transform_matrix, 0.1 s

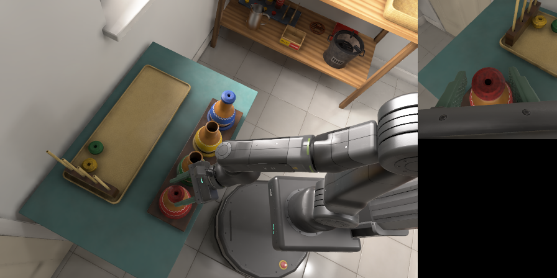R 522 -27 206, 74 20 -64, 26 -97 0, 59. Base. Camera 524 130 991, -11 -39 -91, -99 -1 13
matrix: 0.616 0.256 0.745 0.522 0.166 -0.967 0.195 -0.027 0.770 0.004 -0.638 0.206; gripper: 0.059
base: 0.000 0.000 0.000

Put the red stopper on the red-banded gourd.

matrix: 0.617 0.255 0.744 0.521 0.166 -0.967 0.194 -0.027 0.769 0.004 -0.639 0.215
base: 0.000 0.000 -0.001
